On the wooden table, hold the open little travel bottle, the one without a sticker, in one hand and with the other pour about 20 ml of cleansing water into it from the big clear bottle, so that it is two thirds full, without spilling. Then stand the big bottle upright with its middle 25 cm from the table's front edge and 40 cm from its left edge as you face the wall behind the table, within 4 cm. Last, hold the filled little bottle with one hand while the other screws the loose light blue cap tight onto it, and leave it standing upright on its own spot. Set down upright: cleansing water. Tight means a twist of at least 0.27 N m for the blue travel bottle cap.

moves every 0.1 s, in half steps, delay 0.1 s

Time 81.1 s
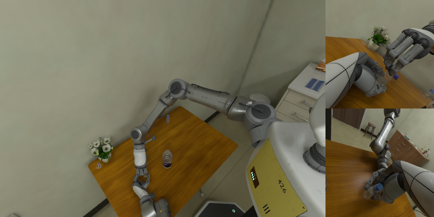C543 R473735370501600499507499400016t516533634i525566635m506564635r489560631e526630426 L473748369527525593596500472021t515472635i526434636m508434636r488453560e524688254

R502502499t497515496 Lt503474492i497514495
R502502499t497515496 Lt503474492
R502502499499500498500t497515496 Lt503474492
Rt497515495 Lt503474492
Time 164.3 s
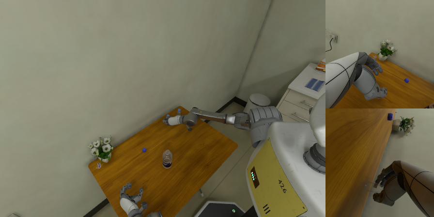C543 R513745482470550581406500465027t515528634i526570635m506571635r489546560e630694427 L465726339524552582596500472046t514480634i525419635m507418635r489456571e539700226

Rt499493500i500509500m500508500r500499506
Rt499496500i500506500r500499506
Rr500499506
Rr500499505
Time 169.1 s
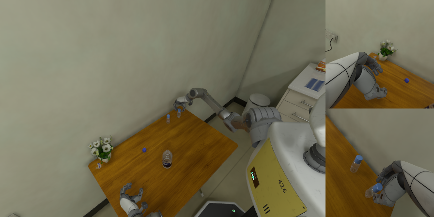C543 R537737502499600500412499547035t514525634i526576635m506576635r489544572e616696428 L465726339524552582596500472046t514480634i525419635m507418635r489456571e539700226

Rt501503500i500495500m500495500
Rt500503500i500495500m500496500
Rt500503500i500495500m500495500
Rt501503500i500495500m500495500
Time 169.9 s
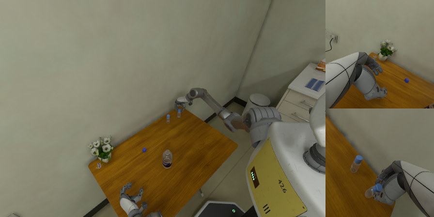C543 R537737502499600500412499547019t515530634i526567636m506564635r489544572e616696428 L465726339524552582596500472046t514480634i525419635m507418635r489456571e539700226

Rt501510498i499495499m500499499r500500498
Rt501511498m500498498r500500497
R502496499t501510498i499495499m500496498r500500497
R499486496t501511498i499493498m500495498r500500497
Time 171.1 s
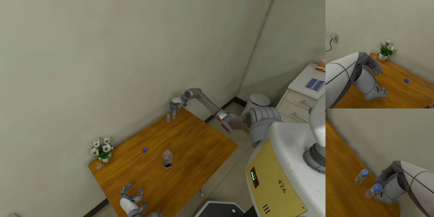C543 R526733495500600500412500547015t516532634i526566636m507562635r489545563e611698427 L465726339524552582596500472046t514480634i525419635m507418635r489456571e539700226

R489508491t501513496
R496510493t501513496r500501499
R498510494t501513496
Rt501513497
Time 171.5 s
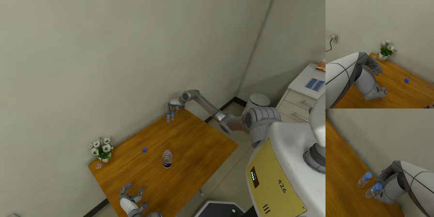C543 R522736492500600500412500547015t516533634i526566636m507562635r489546560e609699426 L465726339524552582596500472046t514480634i525419635m507418635r489456571e539700226

Rt501513497
Rt501513497
Rt501513496
R502498499t501513496
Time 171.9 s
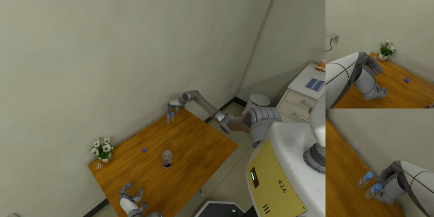C543 R522737492500600500412500547015t516532634i526566636m507562635r489546560e609699426 L465726339524552582596500472046t514480634i525419635m507418635r489456571e539700226

Rt501513496
Rt501513496
R502500499t501513496
Rt500513496
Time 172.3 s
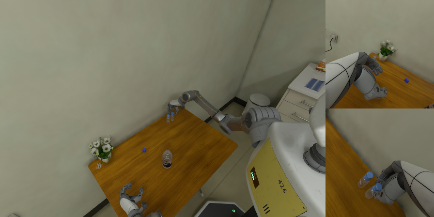C543 R522737492499600500412499547015t516533634i526566636m507562635r489546560e609699426 L465726339524552582596500472046t514480634i525419635m507418635r489456571e539700226

Rt500513497
Rt501515496i499491497
Rt501516496i499490497m500494498
Rt501518495m500494497
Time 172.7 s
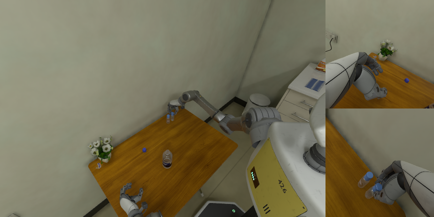C543 R522737492499600500412499547015t516532634i526566636m507562635r489546560e609699426 L465726339524552582596500472046t514480634i525419635m507418635r489456571e539700226

Rt501518494i498489496m499493497
Rt501518494
Rt501518494
Rt501518495m500494497
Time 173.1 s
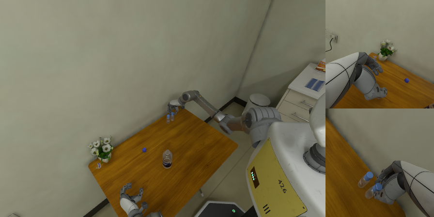C543 R522737492499600500412499547014t516533634i527566636m506561635r489546560e609699426 L465726339524552582596500472046t514480634i525419635m507418635r489456571e539700226

Rt501517495
Rt501517494
Rt501518495
Rt501518495
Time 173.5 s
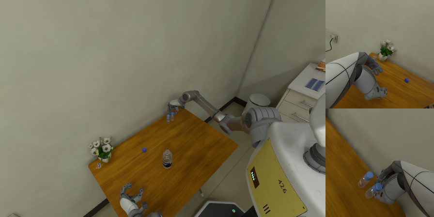C543 R522737492499600500412499547014t516533634i527566635m506561635r489546560e609699426 L465726339524552582596500472046t514480634i525419635m507418635r489456571e539700226

Rt501518495
Rt501518495m500495498
Rt501518494
Rt501518494
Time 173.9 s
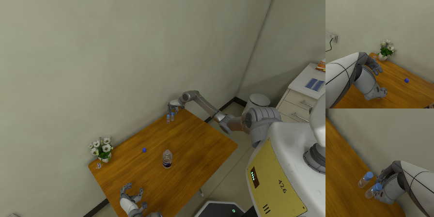C543 R522737492499600500412499547014t516533634i527566635m506561635r489546560e609699426 L465726339524552582596500472046t514480634i525419635m507418635r489456571e539700226

Rt501518494
Rt501518495i497488496
Rt501517495
Rt501517495
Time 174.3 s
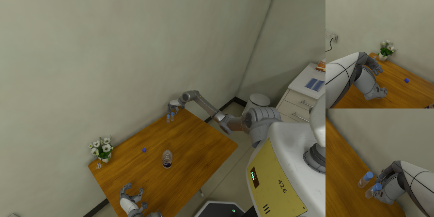C543 R522737492499600500412499547014t516533634i526566635m507561635r489546560e609699426 L465726339524552582596500472046t514480634i525419635m507418635r489456571e539700226

Rt501518495
Rt501518495
Rt501515496i498490497m500496498
Rt500506498i499496499m500498499
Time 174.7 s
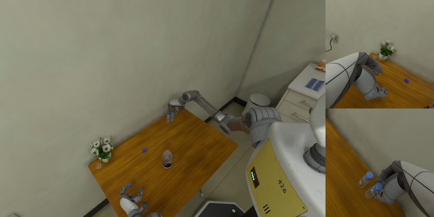C543 R522737492499600500412499547014t516533634i526566635m507561635r489546560e609699426 L465726339524552582596500472046t514480634i525419635m507418635r489456571e539700226

Rt500499500i500500499m500501500
Ri500501500
Rm500501500
Rt500500499i500501500m500501500
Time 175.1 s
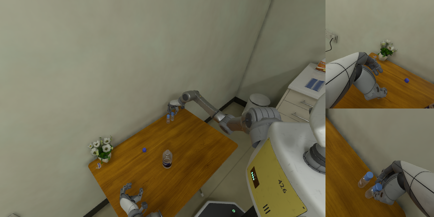C543 R522737492499600500412500547018t515531634i526567635m507562635r489546560e609699426 L465726339524552582596500472046t514480634i525419635m507418635r489456571e539700226

Rt500498500i500502500m500502500
Rt499494500i500506500m500508500r500499502
Rt499491500i500509500m500515500r500499506
Rt499493500r500499506
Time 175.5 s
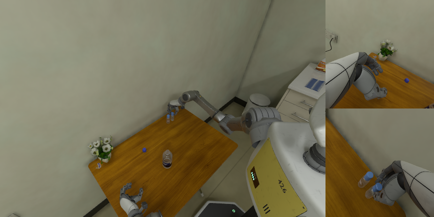C543 R522737492499600500412500547023t515529634i526570636m507565635r489546560e609699426 L465726339524552582596500472046t514480634i525419635m507418635r489456571e539700226

Rt500497500r500499506
Rt500501500r500499505
Rr500499504
R502484499i499500500r500499503
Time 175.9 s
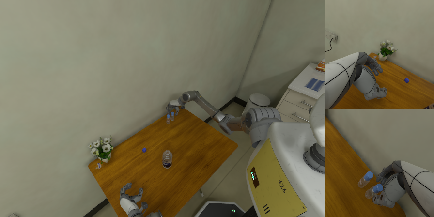C543 R522737492499600500412499547039t514523634i526577635m507578635r489544568e609699426 L465726339524552582596500472046t514480634i525419635m507418635r489456571e539700226

R502468499
R505446496
R508426493501500502500
R524418485504500507500e523496502
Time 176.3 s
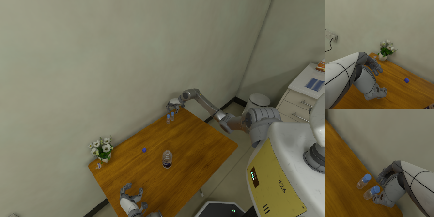C543 R522733492499600500412499547038t514524634i525577635m507578635r489543571e610698428 L465726339524552582596500472046t514480634i525419635m507418635r489456571e539700226

R543420470508500515500
R561426460510500521500
R568434456511500522500
R565442456510500521500
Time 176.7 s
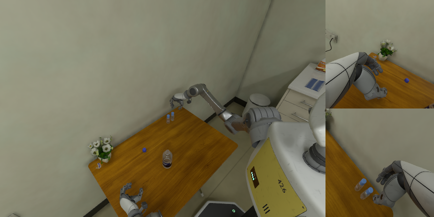C543 R529714487490599506413488547038t514524634i525577635m507578635r489543571e619699424 L465726339524552582596500472046t514480634i525419635m507418635r489456571e539700226

R561448460509500519500
R546462471506498516500
R531474478504498510500
R516486488502500506500
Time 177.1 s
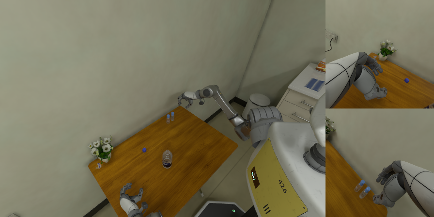C543 R541703479476596513415473545038t514524634i525577635m507578635r489543571e632702415 L465726339524552582596500472046t514480634i525419635m507418635r489456571e539700226

hold
hold
hold
hold
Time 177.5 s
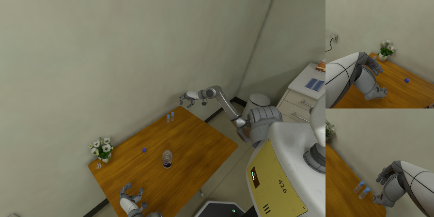C543 R543702478474595515416470545038t514524634i525577635m507578635r489543571e634703413 L465726339524552582596500472046t514480634i525419635m507418635r489456571e539700226

hold
hold
hold
hold
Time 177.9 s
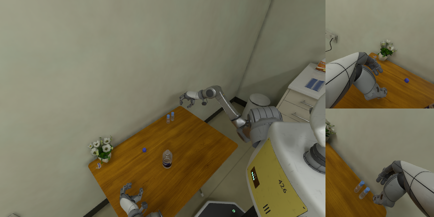C543 R543702478474595514416470545038t514524634i525577635m507578635r489543571e634703413 L465726339524552582596500472046t514480634i525419635m507418635r489456571e539700226

hold
hold
hold
hold
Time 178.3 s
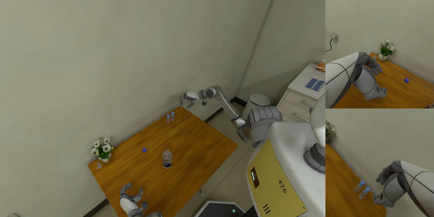C543 R543702478474595514416470545038t514524634i525577635m507578635r489543571e634703413 L465726339524552582596500472046t514480634i525419635m507418635r489456571e539700226

hold
hold
hold
hold
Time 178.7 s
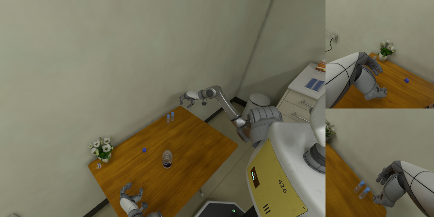C543 R543702478474595514416470545038t514524634i525577635m507578635r489543571e634703413 L465726339524552582596500472046t514480634i525419635m507418635r489456571e539700226

done
